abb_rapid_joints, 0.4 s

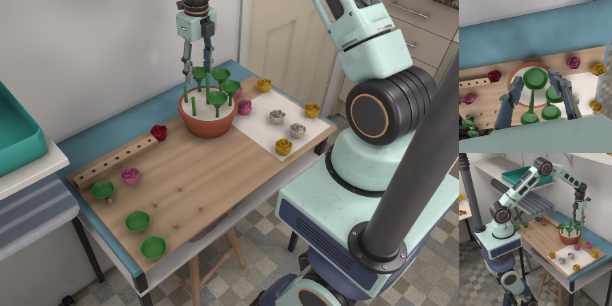R joints 9 48 5 83 -5 50 -9, 604 -64 942, 0 -1 -100, 11 -99 1, 64. Torso joints 428. Base. Camera -146 531 1586, 50 -49 -72, -67 -74 3
MoveAbsJ [9.2,47.5,4.7,82.5,-5.1,50.3,-9.2], vmax, fine, tool0;
g_MoveTo 63.8;
Set_torso [427.6];
Set_base [0.0,0.0,0.0];

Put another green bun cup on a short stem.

MoveAbsJ [8.4,44.8,4.9,83.0,-4.9,52.6,-8.5], vmax, fine, tool0;
